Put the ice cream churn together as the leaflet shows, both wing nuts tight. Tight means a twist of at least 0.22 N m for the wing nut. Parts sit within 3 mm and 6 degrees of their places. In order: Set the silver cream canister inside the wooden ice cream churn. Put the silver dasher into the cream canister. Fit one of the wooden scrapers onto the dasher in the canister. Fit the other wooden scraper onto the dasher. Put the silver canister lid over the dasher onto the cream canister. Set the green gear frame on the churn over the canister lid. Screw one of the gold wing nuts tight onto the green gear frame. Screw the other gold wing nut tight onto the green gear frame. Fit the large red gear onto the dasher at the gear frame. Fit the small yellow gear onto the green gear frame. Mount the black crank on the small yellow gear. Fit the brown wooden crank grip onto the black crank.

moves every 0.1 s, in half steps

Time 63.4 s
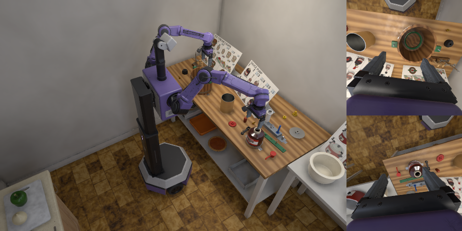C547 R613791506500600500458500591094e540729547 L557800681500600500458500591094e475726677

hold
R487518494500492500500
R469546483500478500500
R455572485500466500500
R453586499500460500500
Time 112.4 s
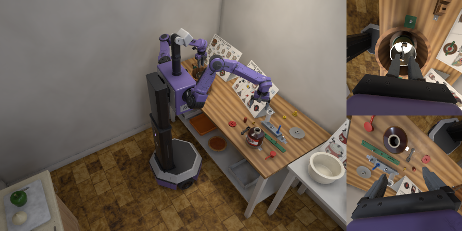C547 R636812558500600500403500526094e559727573 L548826703500600501587500549025e473780739

B500500482
B500500475
L501500497 B500500467
R499500496 B500500460
L501500497 B500500454
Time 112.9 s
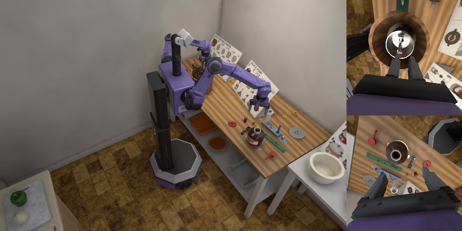C547 R631812543500600500406500535094e555727566 L557826696500600501592500540025e486780739

B500500448
R499500498 B500500442
B500500436
R499500498 L501498497 B500500431
B500500427
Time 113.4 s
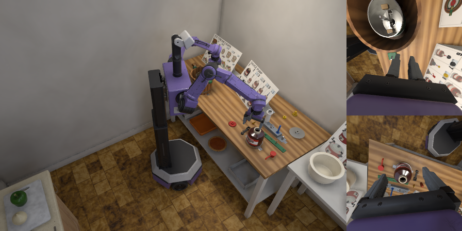C547 R614812513500600500416500555094e546727552 L576826679500600501598500520025e515780736

R499500498 B500500423
B500500420
B500500417
R497500499 B500500414
L500500500500502500500 B500500412
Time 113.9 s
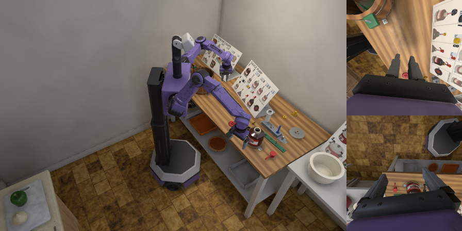C547 R583812480500600500436500576094e528727536 L594826649500600501600500491025e553780721

B500500412
B500500412
B500500412
B500500412
B500500414
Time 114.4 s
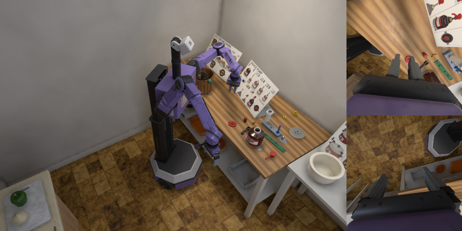C547 R539813455500600500463500593094e505727526 L603826612501600501591500459025e586780694

B500500416
B500500420
B500500423
B500500427
B500500431
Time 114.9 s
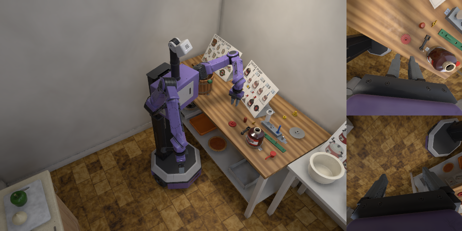C547 R494813446500600500491500600094e482727524 L600826579501600501576500435025e608780661

B500500437
R502500499 B500500443
L501500502 B500500449
B500500455
R503498501 B500500461
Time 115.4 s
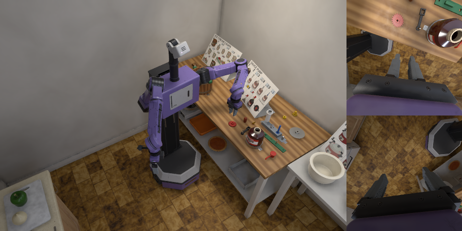C547 R463813447500600500511500599094e466727526 L593826556501600501561500421025e617780636

L501500502500498500500 B500500468
B500500476
R503500501 B500500483
R504500501 L501500504 B500500491
B502500497
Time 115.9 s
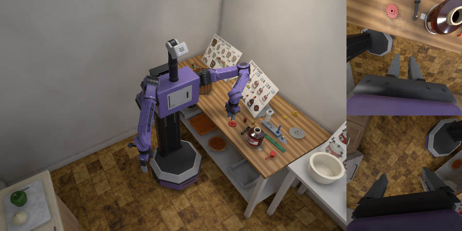C547 R450812450500600500519500598094e460727528 L589826548501600501555500417025e619780625

B509500500
B520500500
B532500501
B543500501
B552500501
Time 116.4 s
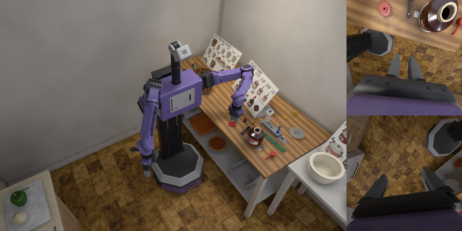C547 R456812440500600499519501598094e466727517 L595825538501600500555499417025e625780615

B560500501
B565500501
B568500500
B569500500
B569500501
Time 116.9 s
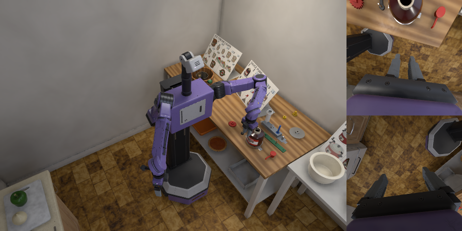C547 R473812410500600500519500598094e483727488 L611826508501600500555500417025e641780586

B566500501
B561500500
B554500500
B545500500
B535500500
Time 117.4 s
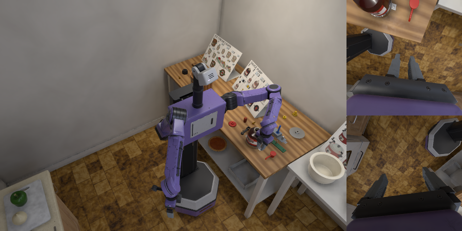C547 R489813383500600500519500598094e498727461 L626826482501600501556500417025e656780560

B524500500
B512500501
B503500508
B499500523
B499500541
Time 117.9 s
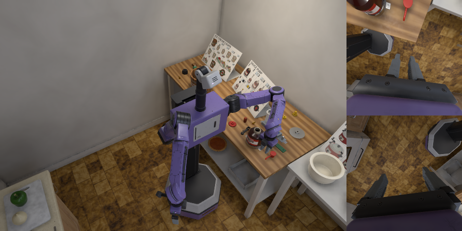C547 R495813377500600500516500599094e503727455 L630826479501600501558500418025e658780557

R504498501 B500500553
R508500497 L506502500 B500500554
B500500545
B500500527
hold
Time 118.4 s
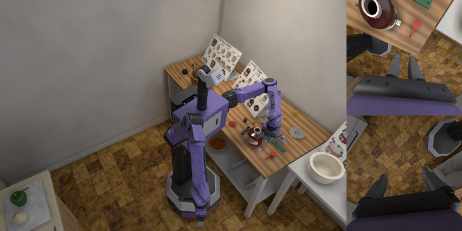C547 R522812375500600500500500600094e516727453 L638826498501600501570500429025e652780579

R491502499 L494498496
R495502497
hold
hold
hold
